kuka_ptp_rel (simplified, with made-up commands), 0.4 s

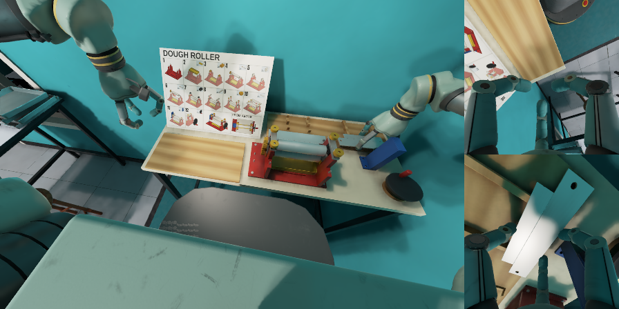R joints 95 51 -109 67 -108 92 -14, 566 -445 30, 0 0 -100, -100 -2 0, 70, tips 0 -53 147, 30 21 146, -32 22 146. L joints 134 62 -122 120 -103 105 -159, 391 327 199, 0 -1 -100, -100 -5 0, 35, tips 0 26 133, 22 -13 132, -22 -13 133. Torso joints 310. Base. Camera 96 13 513, 56 10 -82, 18 -98 0

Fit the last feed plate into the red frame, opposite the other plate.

R: PTP_REL {A1 4.64, A2 0.29, A3 -0.94, A4 0.76, A5 -0.55, A6 4.60, A7 -1.82}
R: GRIP(54.6)
R: SET_index({index_x 1.3, index_y -0.4, index_z 0.2})
R: SET_middle({middle_x -1.2, middle_y -0.4, middle_z 0.0})
L: PTP_REL {A1 0.04, A2 0.06, A3 -0.01, A4 0.06, A5 -0.02, A6 0.02, A7 0.00}
L: GRIP(35.7)
